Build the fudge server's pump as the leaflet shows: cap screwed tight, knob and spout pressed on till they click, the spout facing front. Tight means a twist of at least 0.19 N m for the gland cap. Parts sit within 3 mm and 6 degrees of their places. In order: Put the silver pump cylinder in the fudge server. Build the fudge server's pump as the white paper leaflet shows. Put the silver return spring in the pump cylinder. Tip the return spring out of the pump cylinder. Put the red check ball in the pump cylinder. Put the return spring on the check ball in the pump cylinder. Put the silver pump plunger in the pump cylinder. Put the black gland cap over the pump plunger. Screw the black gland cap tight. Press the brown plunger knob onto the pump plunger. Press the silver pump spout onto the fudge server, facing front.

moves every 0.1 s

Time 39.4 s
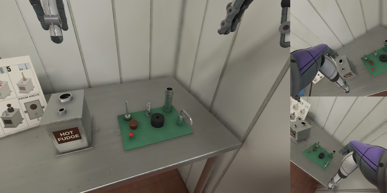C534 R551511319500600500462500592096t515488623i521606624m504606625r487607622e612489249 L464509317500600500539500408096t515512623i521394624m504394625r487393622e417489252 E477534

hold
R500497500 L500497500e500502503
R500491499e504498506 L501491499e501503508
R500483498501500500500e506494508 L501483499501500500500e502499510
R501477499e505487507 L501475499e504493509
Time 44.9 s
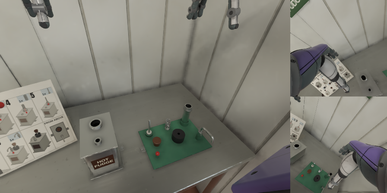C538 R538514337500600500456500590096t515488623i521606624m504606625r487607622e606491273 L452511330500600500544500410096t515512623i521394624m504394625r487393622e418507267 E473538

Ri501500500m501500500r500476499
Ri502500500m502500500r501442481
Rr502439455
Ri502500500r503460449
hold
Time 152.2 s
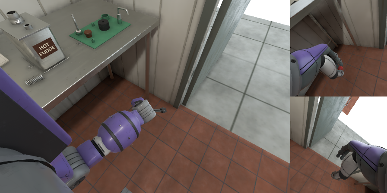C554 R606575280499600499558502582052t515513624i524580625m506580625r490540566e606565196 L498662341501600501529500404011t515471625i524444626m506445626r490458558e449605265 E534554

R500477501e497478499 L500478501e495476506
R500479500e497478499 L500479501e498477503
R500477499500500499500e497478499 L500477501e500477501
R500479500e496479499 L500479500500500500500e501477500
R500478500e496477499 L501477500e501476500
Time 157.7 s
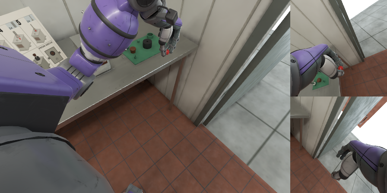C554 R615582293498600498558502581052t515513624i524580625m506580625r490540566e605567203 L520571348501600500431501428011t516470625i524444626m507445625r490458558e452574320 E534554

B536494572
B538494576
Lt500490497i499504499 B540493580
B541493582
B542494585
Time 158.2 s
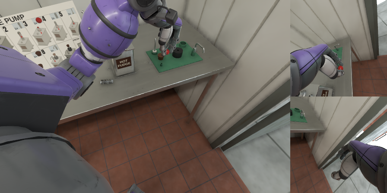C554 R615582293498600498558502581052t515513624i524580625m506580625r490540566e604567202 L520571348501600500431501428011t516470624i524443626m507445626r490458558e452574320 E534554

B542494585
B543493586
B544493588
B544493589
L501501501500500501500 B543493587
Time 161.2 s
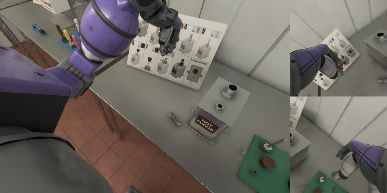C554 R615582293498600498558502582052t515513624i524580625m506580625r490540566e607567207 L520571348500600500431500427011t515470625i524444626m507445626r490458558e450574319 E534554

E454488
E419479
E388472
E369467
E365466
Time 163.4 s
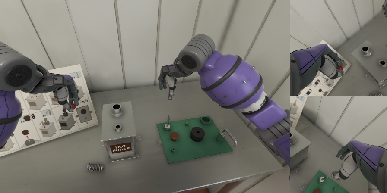C541 R523587356500600498472502596052t515513624i524580625m506580625r490540566e586572296 L447578331500600500502500400010t515470624i524444626m507445626r490458558e409574260 E483541

L541505525500506500500
L541506525500505500500
L536507522501504500500
L532510517501504500500
L526513512
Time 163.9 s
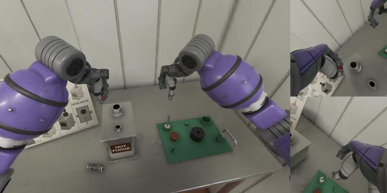C541 R523587356500600498472502596052t515513624i524580625m506580625r490540566e586572296 L466582343500600500493500400011t516470624i524444626m507445626r490458558e423573271 E483541

L521514508e508500504
L517515504e501497502
L513513502e500499501
L507509501500501499500
hold
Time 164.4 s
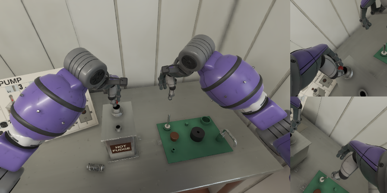C541 R523587356500600497472503596052t515513624i524580625m506580625r490540566e586572296 L475588345500600500492500400011t516470624i524444626m507445626r490458558e426573272 E483541

hold
hold
L500504500t500491498
L500508500t500492498m500503498
L500510499t499493498
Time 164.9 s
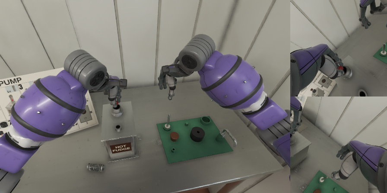C541 R523587356500600498472502596052t515513624i524580625m506580625r490540566e586572296 L475590345500600500492500400011t516470624i524444626m507445626r490458558e425574272 E483541

L500508499t500494499i499504499r500500501
L500505500m499503499
Lr500501502
hold
hold
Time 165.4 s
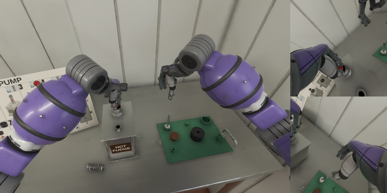C541 R523587356500600498472502596052t515513624i524580625m506580625r490540566e586572296 L475592345500600500492500400011t516471625i524444626m506445626r490459560e425575271 E483541

Lt500497499i500502499m500501499
Lt500501500i500501500m501500500r500499499
Li500499500m500499500
Lt500501500i500498500m500498500
Lt500502500i500497500m500497500
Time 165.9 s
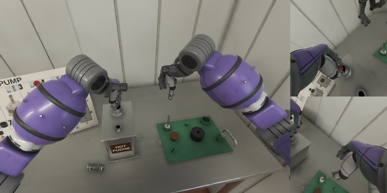C541 R523587356500600498472502596052t515513624i524580625m506580625r490540566e586572296 L475592345500600500492500400014t515472625i524443626m506443626r490458559e425575271 E483541

Lt500503500i500496500m500497500
Lt500505500i499490500m500491500r500501503
Lt500501500i499492499r500501505
Lt500498500i499495499m500494500r500501505
Lr500501504
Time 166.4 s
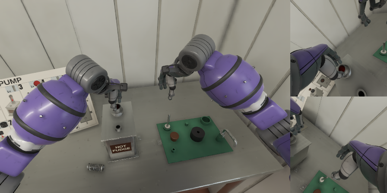C541 R523587356500600498472502596052t515513624i524580625m506580625r490540566e586572296 L475592345500600500492500400025t515474625i523434625m506434626r490459564e425575271 E483541

hold
hold
Lr500500501
hold
hold
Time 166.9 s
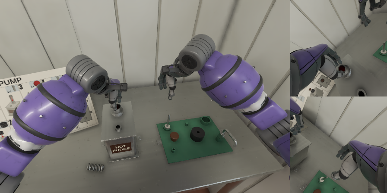C541 R523587356500600498472502596052t515513624i524580625m506580625r490540566e586572296 L475592345500600500492500400024t515473625i523434625m506434626r490460566e425575271 E483541

hold
Lt500499500
L500497499t500503500i500497500m500497500
L499488497t500508500i500491500m500491500
L495482491t500509500
L485487477
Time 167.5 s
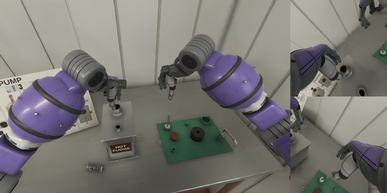C541 R523587356500600498472502596052t515513624i524580625m506580625r490540566e586572296 L474588344500600500492500400037t515479625i523427625m506427626r490460566e424574271 E483541

L477495464
L472501456
L472504455499501500500
L472506455
L474509457
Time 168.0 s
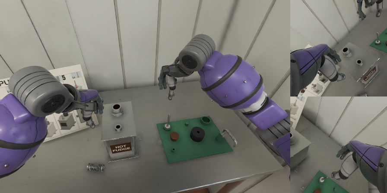C541 R523587356500600498472502596052t515513624i524580625m506580625r490540566e586572296 L460588322500600501491501400042t515482625i523425625m506425626r490460566e409579255 E483541

L476518459
L481528464499501500500
L489538475
L497545486
L503549494e502511474
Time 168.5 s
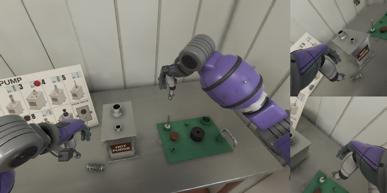C541 R524587356500600498472502596052t515513624i524580625m506580625r490540566e586572296 L452604307500600500490500400042t515482625i523425625m506425626r490460566e401584233 E483541

L506549498
L506548499
L506546499
L505537500
L504526500
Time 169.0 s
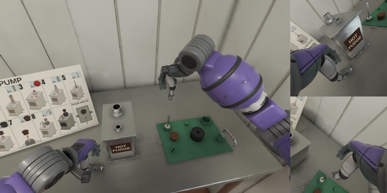C541 R523587356500600498472502596052t515513624i524580625m506580625r490540566e586572296 L455627306500600499490499400042t515482625i523425625m506425626r490460566e405590225 E483541

L502513500
hold
L500500500
hold
L501502500
L503510500500500501500
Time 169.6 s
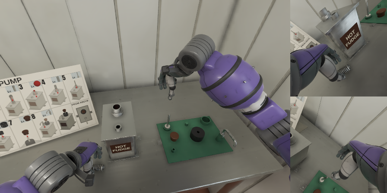C541 R523587356500600498472502596052t515513624i524580625m506580625r490540566e586572296 L456631306500600500490500400042t515482625i523425625m506425626r490460566e406592224 E483541

L505518500
L504520500
L502516501
L500509500
L500503500
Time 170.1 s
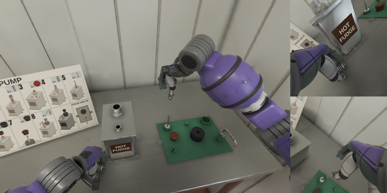C541 R523587356500600498472502596052t515513624i524580625m506580625r490540566e586572296 L457639306499600500490500400042t515482625i523425625m506425626r490460566e408594223 E483541

hold
hold
Lt500493500i500504500m500504500
Lt500492500i500505500m500506500
Lt500492500i500505500
Lt500493500i500505500m500506500
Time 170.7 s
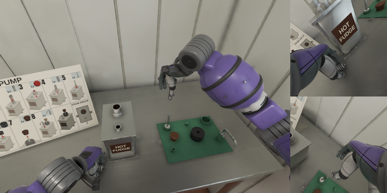C541 R523587356500600498472502596052t515513624i524580625m506580625r490540566e586572296 L457639306499600500490500400030t515475625i523429625m506430626r490460566e408594223 E483541

Lt500494500i500505500m500506500
Lt500495500i500505500m500506500
Lt500499499i500505500m500501499
Lt500497499i500501500m500502499
Lt500492497i500502499m500504498r500500499
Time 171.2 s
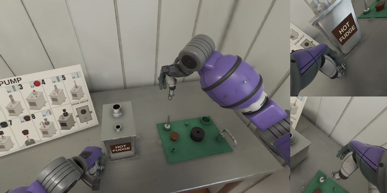C541 R523587356500600498472502596052t515513624i524580625m506580625r490540566e586572296 L457639307499600500490500400022t515472625i524434626m506434625r490460566e408594223 E483541

Lt501487497i500503499m500506499r500500497
Lt501486496i499505498m500506498
Lm499507498r500500497
Li499506498r500500497
Lt500489497
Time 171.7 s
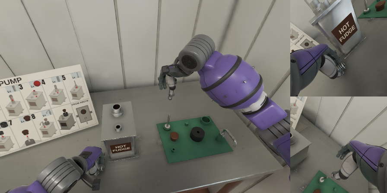C541 R523587356500600498472502596052t515513624i524580625m506580625r490540566e586572296 L457639306499600500490500400020t516469624i523434625m506434626r490460562e408594223 E483541

Lr500500497
L499498500
L495490499r500499497
L491481499501500498500
L489474499503498494500
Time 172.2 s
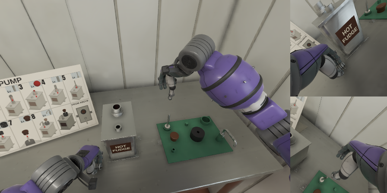C541 R523587356500600498472502596052t515513624i524580625m506580625r490540566e586572296 L455635306500600500490500400020t515469624i523434625m506434626r490459558e406592222 E483541

L489471500505496489500m500507497r500499498e482486489
L490470501505494485500e482485486
L491471502505494483500e484486485
L491470502506494483500
L491473502505494483500
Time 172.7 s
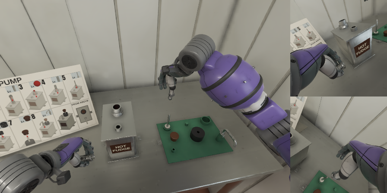C541 R523587356500600497472502596052t515513624i524580625m506580625r490540566e586572296 L451620307525596511501511401020t515469624i523434625m506435625r490458556e398585215 E483541

L491472503505494483500
L491473503505494482500
L492473503505494482500
L494475505504494483500
L497477508504493483500
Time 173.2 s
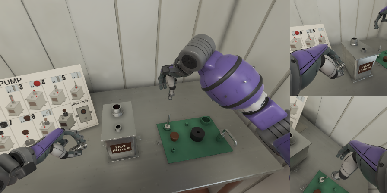C541 R523587356500600498472502596052t515513624i524580625m506580625r490540566e586572296 L448605309552582522516516403020t515469624i523434625m506435625r490458556e393580208 E483541

L500479511505493483500
L504482513506493483500
L507483516506492483500
L511485520505492484500
L513487522505492484500
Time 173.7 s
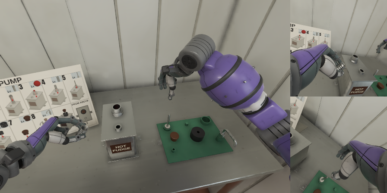C541 R523587356500600498472502596052t515513624i524580625m506580625r490540566e586572296 L451594318570561537534517408020t515469624i523434625m506435625r490458556e400587209 E483541

L513487522506493484500
L513488522506493483500
L514488523506493483500
L514488522505494483500
L514488522505495483500
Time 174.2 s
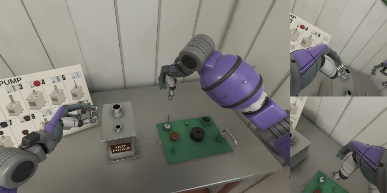C541 R523587356500600498472502596052t515513624i524580625m506580625r490540566e586572296 L459586330580533550550512414020t515469624i523434625m506435625r490458556e416600216 E483541

L514488523505495482500
L514488523505496482500
L515490522504496483500
L519496518503497487500
L522501514502498491500
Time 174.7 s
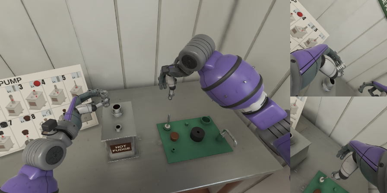C541 R523587356500600498472502596052t515513624i524580625m506580625r490540566e586572296 L467580342582504557557501418020t515469624i523434625m506435625r490458556e434606225 E483541

L520505508501499496500
L517507504
L509505501
hold
hold
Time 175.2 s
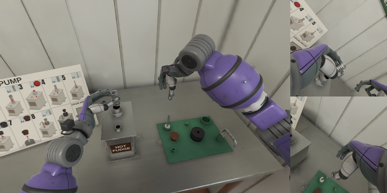C541 R523587356500600498472502596052t515513624i524580625m506580625r490540566e586572296 L474582344581501558558500419020t515469624i523434625m506435625r490458556e441608226 E483541

L499503500500500501500
L499505500500500502500
L499506500500500502500
L499506500500500502500
hold
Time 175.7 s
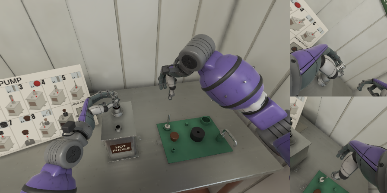C541 R523587356500600498472502596052t515513624i524580625m506580625r490540566e586572296 L474584344581503558558502419020t515469624i523434625m506435625r490458556e440608226 E483541

hold
hold
L500501499500500501500
L500502499499500502500
L501505499
L501506500
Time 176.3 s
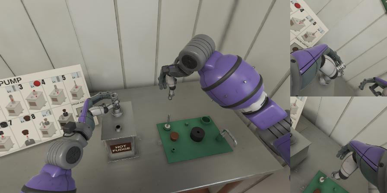C541 R523587356500600498472502596052t515513624i524580625m506580625r490540566e586572296 L474586344581505558558502419020t515469624i523434625m506435625r490458556e440608225 E483541

L500508500
L499509500
L500511500
L500511500
L500507500
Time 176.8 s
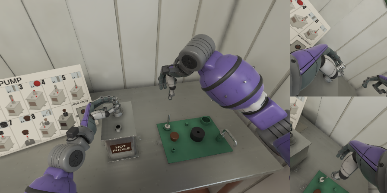C541 R523587356500600498472502596052t515513624i524580625m506580625r490540566e586572296 L474591344581505558558502419020t515469624i523434625m506435625r490458556e438608224 E483541

hold
hold
hold
Lt500494499i500503500m500504499
Lt501500500i500501500m500501500
Lt500501500i500499500m500499500
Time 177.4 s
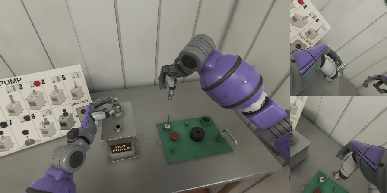C541 R523587356500600498472502596052t515513624i524580625m506580625r490540566e586572296 L474592344581505558558502419022t515471625i524434625m506434626r490458556e438607224 E483541

Lt500501500i500498500m500498500
Lt500501500i500497500m500497500
Lt500502500i500497500m500497500
Lt500507500i500494500m500494500r500501504
Lt500507500i500496500r500501505
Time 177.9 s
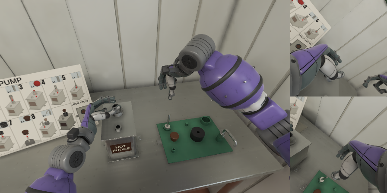C541 R523587356500600498472502596052t515513624i524580625m506580625r490540566e586572296 L474592344581505558558502419032t515475625i524428625m506429626r490459558e438607224 E483541

Lr500501505
Lr500501506
Lr500501505
hold
Lr500500502
hold
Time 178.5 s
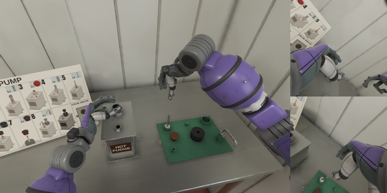C541 R523587356500600498472502596052t515513624i524580625m506580625r490540566e586572296 L474592344581505558558502419037t515479625i524427625m506427626r490460566e438607224 E483541

hold
Rt500499500i500501500m500499500
Rt500494501i498508501m500490497
Rt500485501i495517501m499471479
Rt500479500i493521499m500465460
Rt500481498i494517497m500476460
Ri496509497m501490473
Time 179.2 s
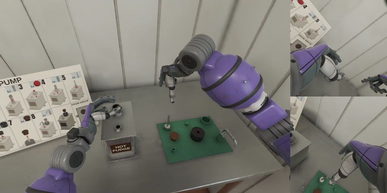C541 R523587356500600498472502596066t515493625i517602625m505545589r490540566e586572296 L474592344581505558558502419037t515479625i524427625m506427626r490460566e438607224 E483541

Rm501498486
Rm501499493
Rt500499500m500500496
R501502499t500508501i500496501 L498498499
R504509498501498500500t500514501i500491501 L493490495
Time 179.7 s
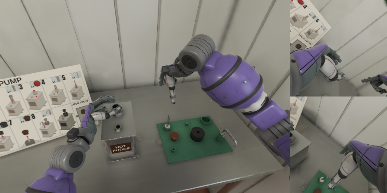C541 R524587356500600497472502596069t515489623i515602625m506543575r490540566e586572296 L474591344581505558558502419037t515479625i524427625m506427626r490460566e438607224 E483541

R507518497502496501500t500513501i499488500 L486483489500500501500
R510530495503494501500t500510501 L479477484500501503500
R511538494504493502500t500504499i500497498 L474477482499501507500
R510540494505492502500t500503498i500495499 L472483481498501513500e465489489
R508539495504492501500t500507499i500490500 L472488481497501517500e460484489
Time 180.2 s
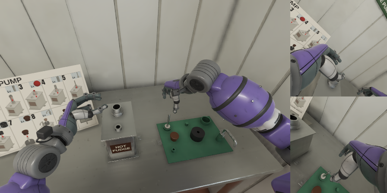C541 R528602354498600503461496592047t515504625i515589625m506543575r490540566e595576284 L462582336581515557557507418037t515479625i524427625m506427626r490460566e427605219 E483541

R505530497503494501500t500511500i500488500 L473491482496502518500
R503521499502496501500t500511500i500488500 L472492483496503519500
R501511500t500511500i500488500 L472493483496503519500
Rt500509500i500493500 L473493482496504519500
Rt500509500i500495500 L474493482496504519500
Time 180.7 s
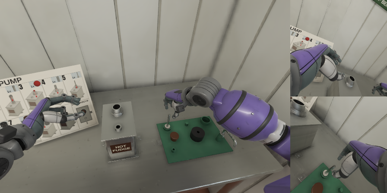C541 R530612353497600506456493589023t515519624i515571625m506543574r490540566e598577279 L448579326573545552549520415037t515479625i524427625m506427626r490460566e405592214 E483541

Rt500500499i500496500 L473493482495505519500
Rt500499500i500499500 L473493483495505518500
Rt500503500i500498500 L473492483495505518500
Rt501508499i501493498m500500499r500500499 L474493483494506518500
Rt500501500i500499500m500501500r500501500 L474493483494506518500
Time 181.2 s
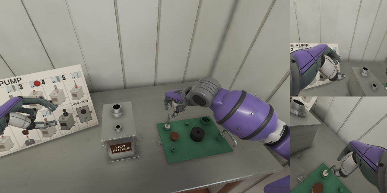C541 R529612353497600506456493589016t515524624i515568625m506543574r490540566e598577279 L433576317557571541533526409037t515479625i524427625m506427626r490460566e387570207 E483541

Rt500501500i500499500r500500501 L474493483494507517500
Rt500507499i500494499m500500499r500500499 L474494483494507517500
Rt500501500i500501500m500500501r500499500 L474494483493507517500
L474494483492507516500
Rm500500501r500500501 L474493484492508516500
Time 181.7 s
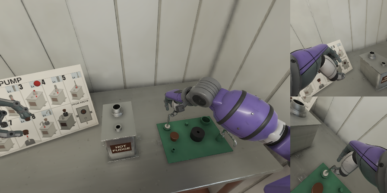C541 R529612353497600506456493589012t515528624i516566625m506543574r490540566e598577279 L418574307536590526513522403037t515479625i524427625m506427626r490460566e379546201 E483541

L475495483492508516500
L474495483492508516500
L475495483491508515500
L475494484491508515500
L477495485491508514500
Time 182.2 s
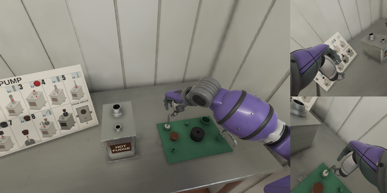C541 R529612353497600506456493589015t515526624i516568625m506543575r490540566e598577279 L404571298511599508494509401037t515479625i524427625m506427626r490460566e378532198 E483541

L481497487492506511500
L487498490494504507500
L493499495497502504500
hold
L500500500
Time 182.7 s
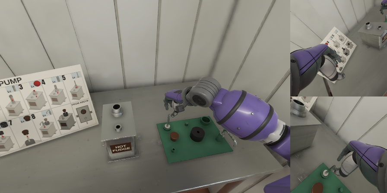C541 R529612353497600506456493589015t515526624i516568625m506543575r490540566e598577280 L397570294499600500486500401037t515479625i524427625m506427626r490460566e378533198 E483541

hold
Re502496501
Re508485506 Le500495499
Re512475510
Re512472511
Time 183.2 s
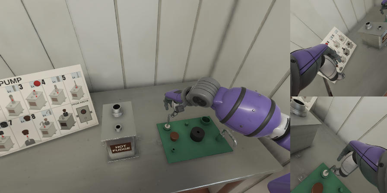C541 R529612353497600506456493589015t515526624i516568625m506543575r490540566e601572282 L397570294499600500486500401037t515479625i524427625m506427626r490460566e378532198 E483541

R500500500e510473510
Re508475510
Re506476509
Re505478508
Re503479508
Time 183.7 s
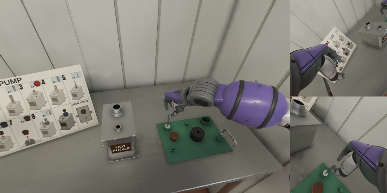C541 R529612353497600506456493589015t515526624i516568625m506543575r490540566e605559287 L397570294499600500487500401037t515479625i524427625m506427626r490460566e378532198 E483541

Re502480508
Re502481507
Re501482507
Re500484506
hold
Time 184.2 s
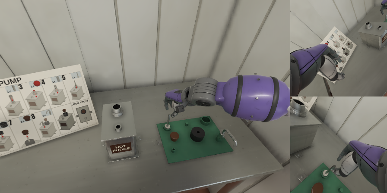C541 R529612353497600506456493589015t515526624i516568625m506543575r490540566e605549290 L397570294499600500487500401037t515479625i524427625m506427626r490460566e378532198 E483541

hold
hold
hold
R500510500t500502500i499499500
R500521500t500504500i499496500
